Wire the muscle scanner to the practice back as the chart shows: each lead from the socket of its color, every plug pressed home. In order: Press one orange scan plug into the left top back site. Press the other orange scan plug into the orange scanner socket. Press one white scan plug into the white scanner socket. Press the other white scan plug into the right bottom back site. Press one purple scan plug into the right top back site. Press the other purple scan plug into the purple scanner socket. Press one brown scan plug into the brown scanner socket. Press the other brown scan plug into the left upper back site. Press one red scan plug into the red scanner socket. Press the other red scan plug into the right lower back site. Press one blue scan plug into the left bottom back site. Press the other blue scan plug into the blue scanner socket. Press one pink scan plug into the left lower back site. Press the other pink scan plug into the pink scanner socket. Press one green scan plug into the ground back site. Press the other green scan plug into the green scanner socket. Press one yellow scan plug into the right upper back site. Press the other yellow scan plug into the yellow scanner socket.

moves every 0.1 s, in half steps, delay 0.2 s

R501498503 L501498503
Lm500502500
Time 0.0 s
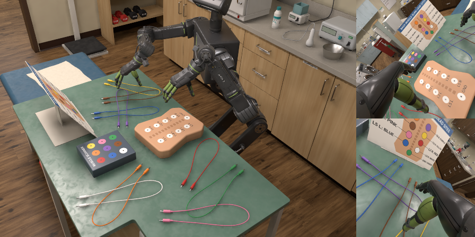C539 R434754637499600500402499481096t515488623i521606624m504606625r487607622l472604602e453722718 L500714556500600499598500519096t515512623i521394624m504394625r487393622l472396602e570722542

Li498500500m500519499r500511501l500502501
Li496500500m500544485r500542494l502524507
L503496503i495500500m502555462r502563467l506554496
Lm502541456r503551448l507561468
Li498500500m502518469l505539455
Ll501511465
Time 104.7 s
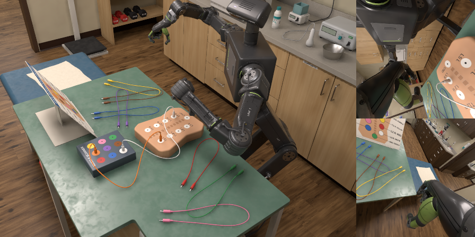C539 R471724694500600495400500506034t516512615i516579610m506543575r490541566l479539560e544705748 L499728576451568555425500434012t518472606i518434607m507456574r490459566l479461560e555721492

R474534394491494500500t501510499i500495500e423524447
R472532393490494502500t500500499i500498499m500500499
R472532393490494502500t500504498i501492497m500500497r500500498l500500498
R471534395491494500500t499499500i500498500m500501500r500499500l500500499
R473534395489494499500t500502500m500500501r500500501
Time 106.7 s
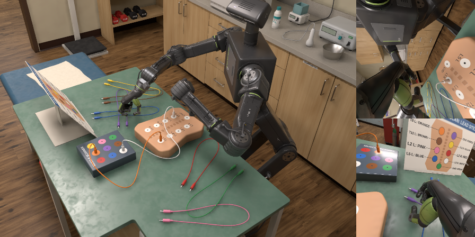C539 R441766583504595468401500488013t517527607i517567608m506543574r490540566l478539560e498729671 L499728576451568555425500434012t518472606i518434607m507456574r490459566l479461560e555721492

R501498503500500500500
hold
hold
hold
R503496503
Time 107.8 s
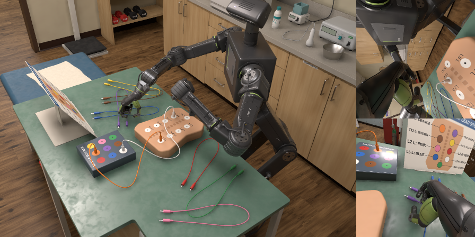C539 R441768583504595468401500488013t517527607i517567608m506543574r490540566l478539560e498730671 L499728576451568555425500434012t518472606i518434607m507456574r490459566l479461560e555721492

R481524513
R485522509
R493518506
R501514503
R507512503
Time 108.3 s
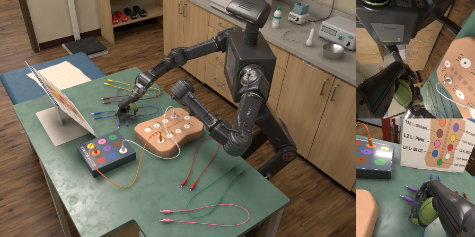C539 R436773586504595468401500489013t517527607i517567608m506543574r490540566l478539560e499731671 L499728576451568555425500434012t518472606i518434607m507456574r490459566l479461560e555721492

R510508502
R505504502
hold
hold
R501502503
R501504503
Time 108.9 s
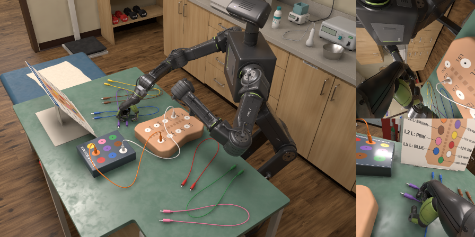C539 R437776586504595468401500489013t517527606i517567608m506543574r490540566l478539560e500733671 L499728576451568555425500434012t518472606i518434607m507456574r490459566l479461560e555721492

hold
hold
Rt500505500i500495500
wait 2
R504504502i501495500
Re498496499
Rt500497501i501496501
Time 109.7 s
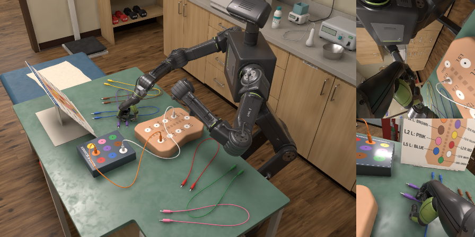C539 R437776586504595468401500489007t518531606i518563607m506543574r490540566l478539560e500733671 L499728576451568555425500434012t518472606i518434607m507456574r490459566l479461560e555721492

Ri500496501
Ri500496501
Ri500495500
Ri500495500
Rt500502499i500498499
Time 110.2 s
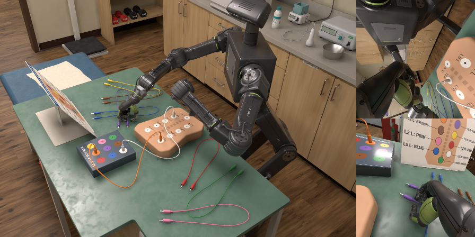C539 R437776586503595468401500489005t518530606i519556608m506543574r490540566l478539560e499732671 L499728576451568555425500434012t518472606i518434607m507456574r490459566l479461560e555721492

Rt500507498i501495497m500500498r500500498l500500498
Rt501512495i502491494m500500497r500500497l501500497
Rt501513495i502490494m500500497
R501496503t501511496i502490495m500500497r500500497l501501497
R501488503m500500497r500500497
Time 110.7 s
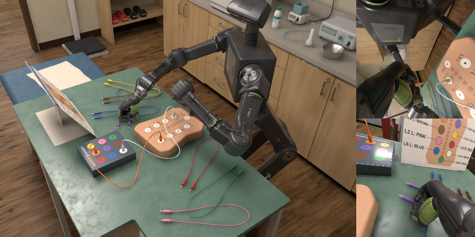C539 R437777586504595468401500489000t518535604i520550606m507543573r490540564l479539558e499733671 L500728576451568555425500434012t518472606i518434607m507456574r490459566l479461560e555721492

R501478503m500500497l501500498
R503468503t500507497i501494496m500500497r500500497l500500498
R504462502t500506498i501495497m500500497l500500498
R502458501m500500497r500501497l500500498
R501468503m500500497l500501498
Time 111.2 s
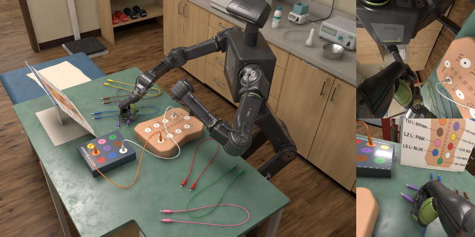C539 R437773586504595468401500489000t518536606i520550607m507543568r490540560l479540554e499731672 L499728576451568555425500434012t518472606i518434607m507456574r490459566l479461560e555721492

R501484503t500505498m500501498
Rt500506497m500501498r499501499
hold
R504496502i501494496m500501499r500501499l500501499
Rr500501499
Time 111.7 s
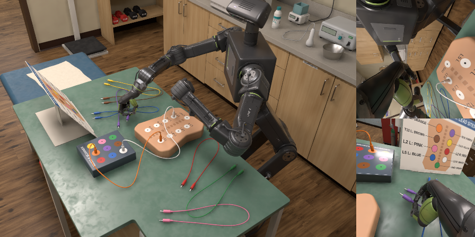C539 R437767586504595468401500489000t518536606i519550607m507544564r490541557l478541552e498729672 L499728576451568555425500434012t518472606i518434607m507456574r490459566l479461560e555721492

hold
Rr500501499
hold
hold
R501474503
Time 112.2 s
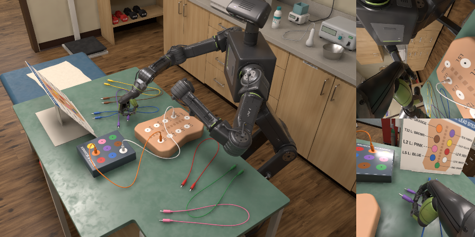C539 R437767586504595468401500489000t518536606i520550607m507545563r490543556l478542551e498729672 L499728576451568555425500434012t518472606i518434607m507456574r490459566l479461560e555721492

R501448503
R502420501e488458497
R504404502e486448496
R503406503e489450495
R503418503
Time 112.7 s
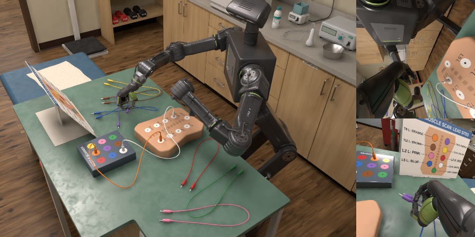C539 R437754586503595468401500489000t518536606i520550607m507545563r490543556l478542551e496724672 L499728576451568555425500434012t518472606i518434607m507456574r490459566l479461560e555721492

R502432501
R502450501
R502472501
hold
hold
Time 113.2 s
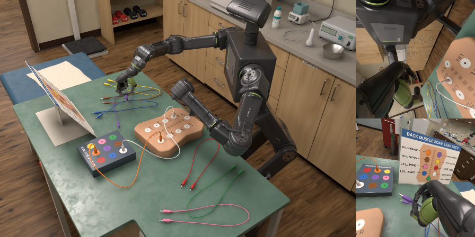C539 R437736586503595468401500489000t518536606i520550607m507545563r490543556l478542551e494713671 L499728576451568555425500434012t518472606i518434607m507456574r490459566l479461560e555721492

hold
hold
hold
R503500503
hold
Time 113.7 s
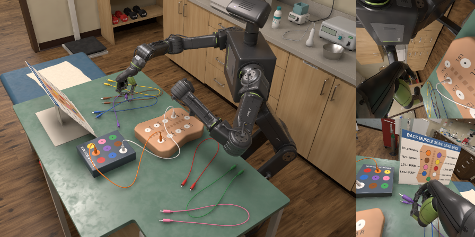C539 R437736586504595468401500489000t518536606i520550607m507545563r490543556l478542551e494712670 L499728576451568555425500434012t518472606i518434607m507456574r490460566l479461560e555721492

hold
hold
hold
hold
hold
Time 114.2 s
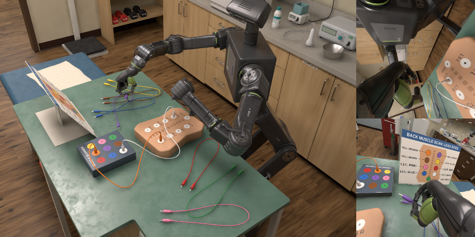C539 R437736586504595468401500489000t518536606i520550607m507545563r490543556l478542551e494713671 L499728576451568555425500434012t518472606i518434607m507456574r490459566l479461560e555721492

hold
hold
B500500502
B500502508
B499504519
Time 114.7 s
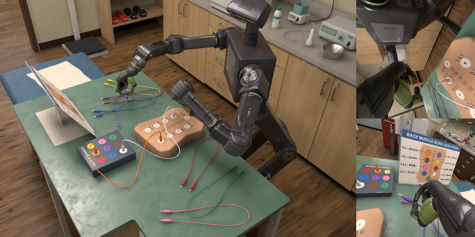C539 R437736586504595468401500489000t518536606i520550607m507545563r490543556l478542551e494713671 L499728576451568555425500434012t518472606i518434607m507456574r490459566l479461560e555721492

B499505531
B499507541
B498509550
B497511558
B497512565
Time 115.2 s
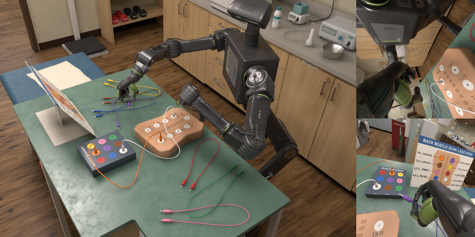C539 R443736567507595468402500478000t518536606i520550607m507545563r490543556l478542551e491713660 L505728564446568549433500426012t518472606i518434607m507456574r490459566l479461560e567721488

R504496502 B497512571
B497513575
B497514577
B497514577
B497513575
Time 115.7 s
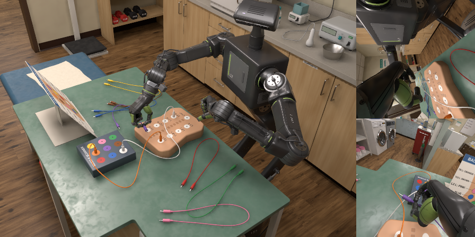C539 R465736524515595471412500453000t518536606i520550607m507545563r490543556l478542551e486712628 L526728538435568533455500411012t518472606i518434607m507456574r490459566l479461560e604721481

B497513572
B497512568
B498511562
B498510554
B498508545
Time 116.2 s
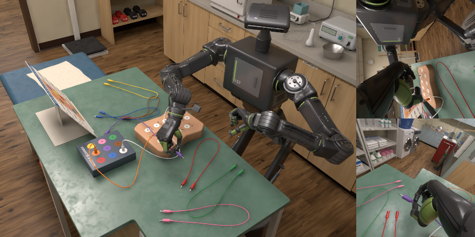C539 R499736487522595477428500431000t518536606i520550607m507545563r490543556l478542551e491712592 L554728517428568514481500402012t518472606i518434607m507456574r490460566l479461560e645721484

B499506535
B499504525
B500502514
hold
hold
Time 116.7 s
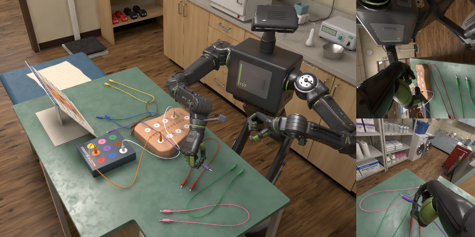C539 R519736473525595480438500421000t518536606i520550607m507545563r490543556l478542551e498713573 L570728510427568504495500400012t518472606i518434607m507456574r490459566l479461560e667721491

hold
hold
hold
hold
hold
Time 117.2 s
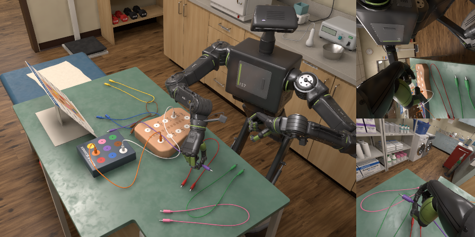C539 R519736472526595480438500421000t518536606i520550607m507545563r490543556l478542551e498713572 L570728510427568503495500400012t518472606i518434607m507456574r490459566l479461560e668721491

R498498504
hold
R491498516501498503500
R477496536506492507500
R460496559509484513500
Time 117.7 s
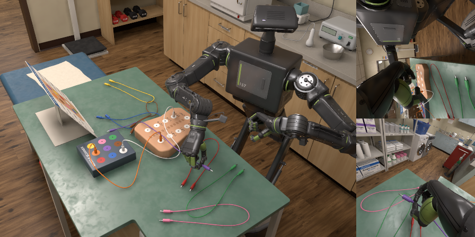C539 R519736473525595480439500421000t518536606i520550607m507545563r490543556l478542551e498713572 L570728510427568503495500400012t518472606i518434607m507456574r490459566l479461560e668721491

R445496578512476521500t500507497i500493496
R438498588515468529500
R441496587517464534500t500508496i500492495
R443496582517464536500t501510495i499491494e458476558
R447496577515464535500t501512494i499490492
